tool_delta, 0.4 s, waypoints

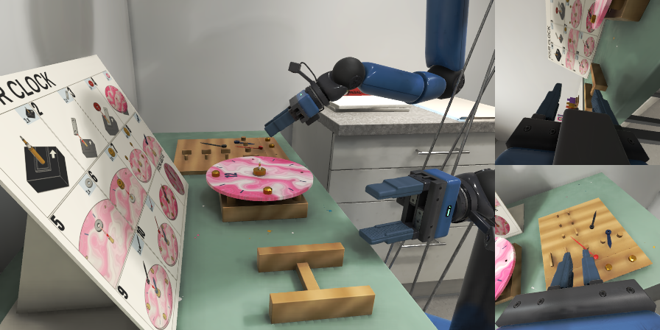R 63 227 851, -78 62 5, 7 0 100, 21. L 182 237 431, -94 0 -33, 0 100 0, 60. Base. Camera 1157, 0 36 93, 100 -1 0

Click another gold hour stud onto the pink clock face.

R480559514492501505500 L500500500 B500500500
